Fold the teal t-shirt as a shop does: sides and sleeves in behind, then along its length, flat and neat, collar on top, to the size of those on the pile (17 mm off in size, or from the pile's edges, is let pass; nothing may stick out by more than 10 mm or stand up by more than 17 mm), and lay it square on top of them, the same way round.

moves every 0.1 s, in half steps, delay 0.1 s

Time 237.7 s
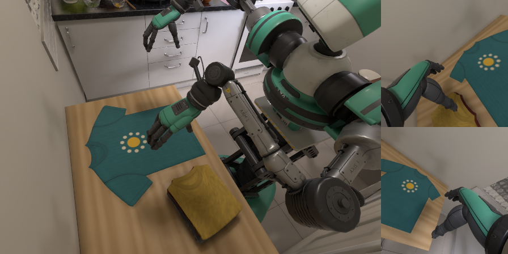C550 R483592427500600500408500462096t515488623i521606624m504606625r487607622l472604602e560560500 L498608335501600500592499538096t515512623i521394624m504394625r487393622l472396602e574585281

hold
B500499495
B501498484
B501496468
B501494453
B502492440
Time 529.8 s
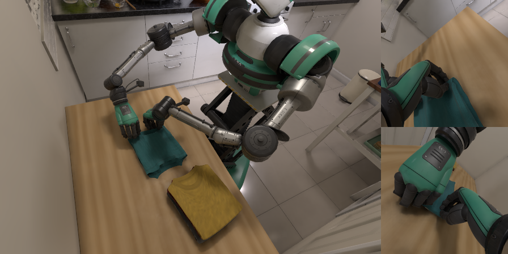C550 R459664375509599486555483418004t515539623i521557625m504558625r488557621l473559609e476606474 L482668389506599491555489417000t516457622i521443625m504443625r487447622l472445609e563607330

R495494505488500491500t500494501i500505500m500505500r500506500l500506500
R494496507488500491500t500498500i500502500m500502500r500502500l500503500 L502502498498500500500
R495498505486500491500t500495500i500505500m500506500r500506500l500506500 L502498498
R495500505484500490500t500498500i500502500m500501500r500502500l500501500 L500494500497500497500
R494500507484500488500t500495500i500505500m500505500r500505500l500504500 L500492500
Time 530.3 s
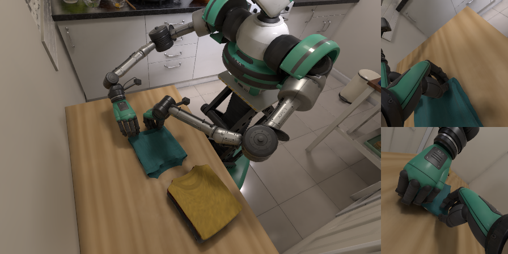C550 R458662376517595474553469421017t515531624i521563625m504563625r488563621l473566609e477609476 L483667389506599490555488417000t516457622i521443625m504443625r487447622l472445609e562606330

R492500506482500488500t500499500i500501500m500501500r500501500l500501500 L500492500497502497500
R493500505482500488500t501496500i500504500m500504500r500504500l500504500 L500490502497500497500
R495502505486500491500l500503500 L500488502497500497500
R497502503489500493500t500497500 L500488502497500497500
R500504502493500494500 L500488500497500497500r500501500
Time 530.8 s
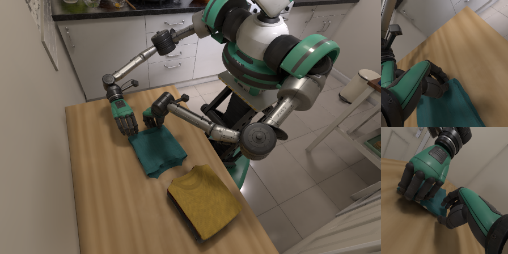C550 R457662377527588460548452427028t515526624i521568625m504568625r488569621l473571609e480613476 L483665389509599487554484418000t516457622i521443625m504443625r487447622l472445609e561605331

R500504500495500497500 L500490500497500497500
R500508502497500497500 L500490500496500499500
R500512502497500497500 L500492502496500499500
R500512500 L502492502
R500510500 L500494500498500498500
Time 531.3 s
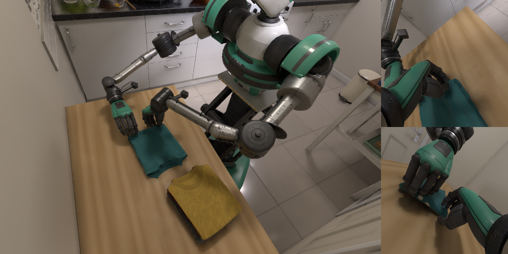C550 R457664378530584455547446430030t515525624i521569625m504569625r488570621l473571609e481615475 L482662389511598483554480418000t516457622i521443625m504443624r487448622l472445609e559603331

hold
hold
hold
L502496500
L502492500
R503498497 L500490500
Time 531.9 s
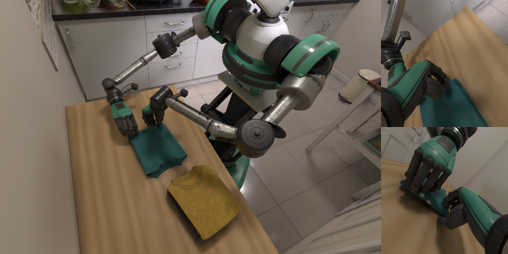C550 R457665378530584455547446430030t515525624i521569625m504569625r488570621l473571609e481616474 L483662389512598483554479418000t516457622i521443625m504443624r487448622l472445609e558602331

R503498495 L500490502
R506500493 L500490502
R506500493 L500490500
R508500492
R508498492
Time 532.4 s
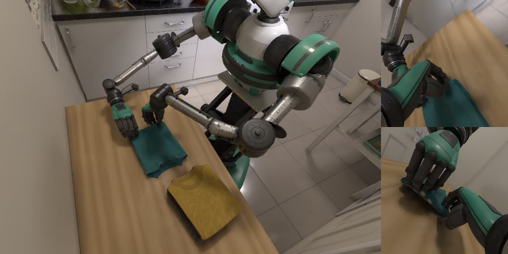C550 R458665376530584455547446430030t515525624i521569625m504569625r488570621l473571609e482616473 L482659389512598483554479418000t516457622i521443625m504443624r487448622l472445609e558601331

R508498492e496496499 L502500500
R508498492
R506498493
R506500493
R506500493
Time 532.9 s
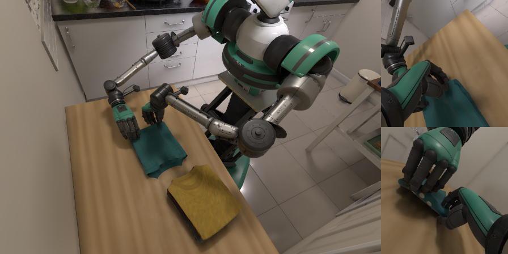C550 R460665374530584455547446430030t515525624i521569625m504569625r488570621l473571609e481615473 L483659389512598483554479418000t516457622i521443625m504443624r487448622l472445609e558601331

R505500495
hold
R502500498
hold
hold
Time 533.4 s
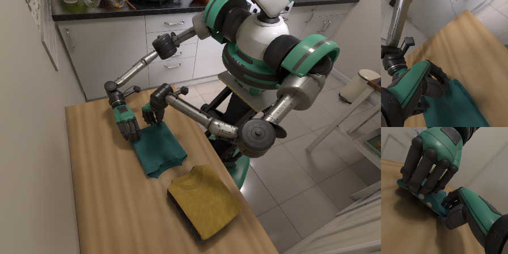C550 R461665373530584455547446430030t515524624i521569625m504569625r488570621l473571609e481616472 L483659389512598483554479418000t516457622i521443625m504443624r487448622l472445609e558601331

R500500502498500500500t500502500i500498500m500498500r500498500l500498500
R499500504t500506499r500494500l500494500
R499500504t501514497i500494499m500496499
R497500503t502521494i500490497m500494498r500496500l500496500
R497500505t502519494i499490497m501494498r500497500l500498500
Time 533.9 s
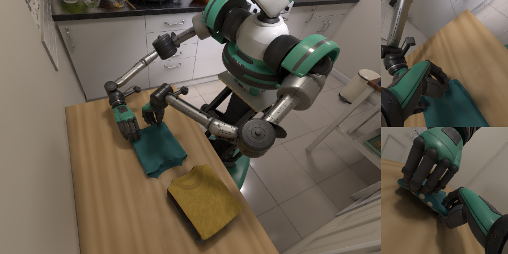C550 R461665373530584455546445430021t515531623i521566625m504567625r488565622l472567609e482616473 L483659389512598483554479418000t516457622i521443625m504443624r487448622l472445609e558601331

Ri499492498m501495499l500497500
R497500503t501509497m500496499r500497500
R497500505t501509497i500492498m500496499l500498500
Rt501510497i500491498m500495499r500497500l500498500
R497500503t501511496l500498500
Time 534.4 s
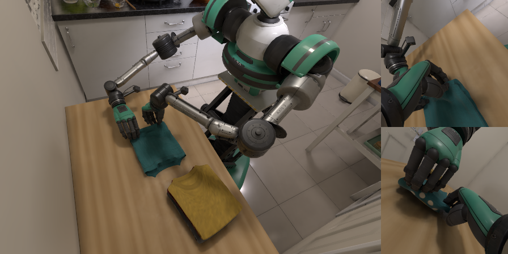C550 R460666374530584455547445430005t516542621i520562624m504562624r488561622l472563609e482616473 L483659389512598483554479418000t516457622i521443625m504444624r487448622l472445609e558601331

R498498502i500490497m500494498r500498500l500498500
Rt501512495i500489497m500494498r500497500l500498500
Rl500498500
Rt501513495 Lt501485494
Ri499489496m500494498l500499500
Rl500499500
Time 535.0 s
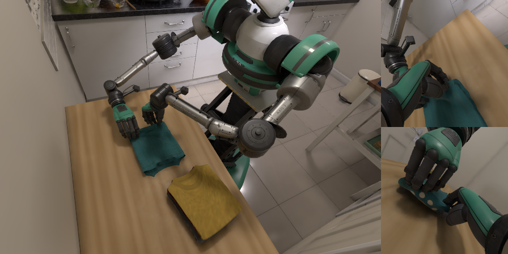C550 R459665375530584455546445430004t517542622i521561625m504560625r488557622l472559609e482616473 L483659389512598483554479418000t516457622i521443625m504444624r487448622l472445609e558601331

Rt501514494r500498500 Li500511496m501505499l500501500
Ri500488496
Lr500501500
Lt501484494i499512496m500506498
R502496500502500500500m501494498 L500498500t501484493
R502494500505500503500l500499500 L500496502m500506497r500501500l501501500
R500492498509500506500 L499494504t501483492i498513495m500506497
R502490498510500508500 L497492503l500501500
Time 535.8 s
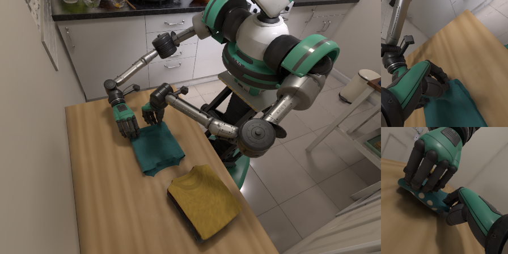C550 R459665375529585457547448429004t517542622i522561625m504560625r487556622l472558609e481615474 L482658389512598483554479418000t517457623i522444625m504446625r487449622l472447610e558601331

R503490497512500509500 L498490502
R503488497512500509500 L498490502
R503486497514498509500 L497490503500498502500
R503486497514498509500 L497490503
R503488495514500509500m500494497 L497490503
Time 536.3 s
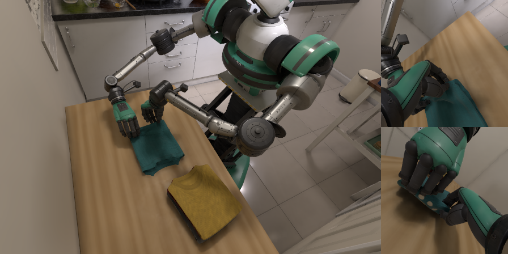C550 R459662374522592468552461424004t517541622i522561625m504560625r487556622l472557609e479611475 L482656390511598483555479419000t516457623i520444625m504446625r487449622l472448609e557601331

R503488495514500509500 L497492503
R503488497512498509500t500515494e489476495 L497492503
R500488498512498509500 L499490504
R502490498511500507500 L499492504500498500500
R505492497509500506500r500499499 L500494502
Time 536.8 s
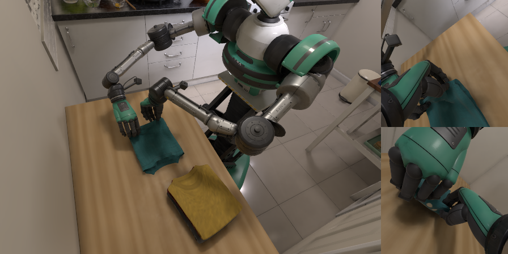C550 R460660374514597480555475420004t517541622i522561625m504559625r487556622l472557609e476606474 L481654391511598483555479419000t516457623i520444625m504446625r487449622l472448609e557600332

Ri499488496
hold
R500500500502500500500r500499500
Rm500494498
R500498500500500500500
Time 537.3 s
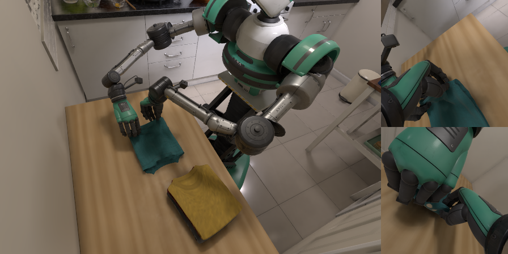C550 R460659374512598483555480419004t517541622i521561625m504559625r487556622l472557609e475604473 L481654391511598483555479419000t516457623i520444625m504446625r487449622l472448609e556599332

Rl501499500
Rt501516494
Ri499488496
Rt501516493r500499500
Rt501516493i499487496m501493497r500498500
hold
L500500500498500498500t501485494i500511496m501504498r500499500l500499500
Rt501517493l500499500 L500502500497500497500t500495498i500505498m500499499r500495500l500495500
L500504498495500497500t499506501i500498499m500494500r500490500l500493500
L503506497495500495500t499511502i500495500m500493501r500490500l500492500
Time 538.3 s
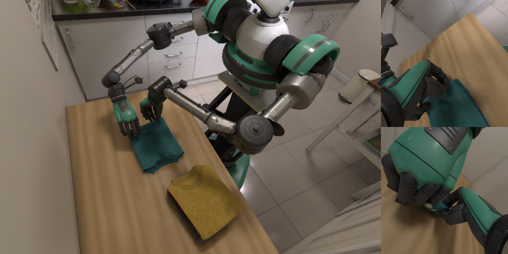C550 R460659374512598483555479419004t517541623i521561626m504559625r487554622l473556609e475604473 L481654391513597481555477420000t516458623i521443625m504445624r487446622l472445609e556599332

L503506497495500495500t499511502i500494500m500494501l500494500
L502506498r500496500l500494500
L500508498496500499500t500504500i500497500m500497500r500497500l500495500
L500508498497500497500t500502500m500498500
L502506498497500497500t500503500i500498500m500497500r500497500l500497500
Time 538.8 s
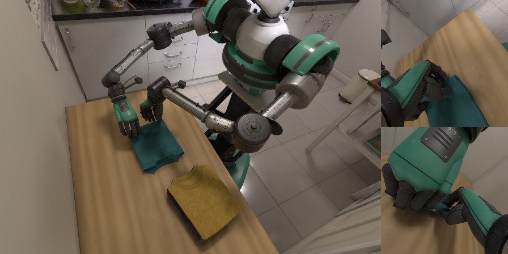C550 R460659374512598483555479419004t517541623i521561626m504559625r487554622l473555609e475604473 L481656390516596478554473421017t515469624i521437625m504438625r487437622l472435609e555599333

L502506498t500502500
L502508498498500500500t500503500i500497500m500497500r500497500l501497500
L501508496496500499500
L500508498t500504500i500496500m500496500r500496500l500496500
L500508498
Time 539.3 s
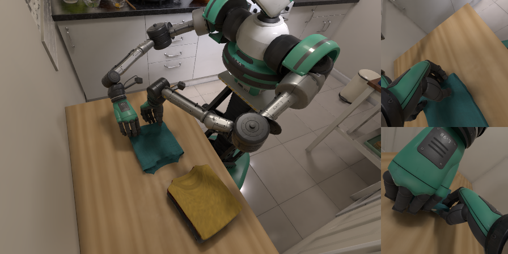C550 R460659374512598483555479419004t517541623i521561626m504559625r487554622l473555609e475604473 L482658389517595475554469422025t515473624i521433625m504433625r487433622l473431609e554599334

L502506498m500498500
hold
hold
hold
L500500500
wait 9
L495500505498500498500t500501500i500499500m500499500l500499500
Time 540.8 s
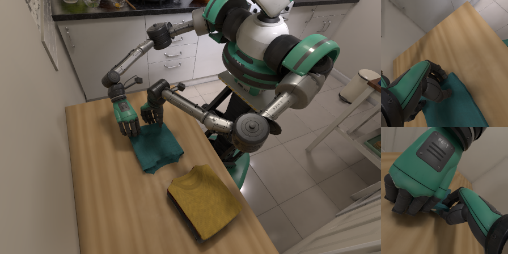C550 R460659374512598483555479419004t517541623i521561626m504559625r487554622l473555609e475604473 L482659389517595475554469422030t515476624i521431625m504431625r487430622l472428609e554600334

L490500510t500502500i500498500r500499500l500498500
L489502512498500498500m500499500
L489502512498500498500m500499500r500499500
L492502508497500497500
L492504506t500501500i500499500m500499500r500499500l500499500
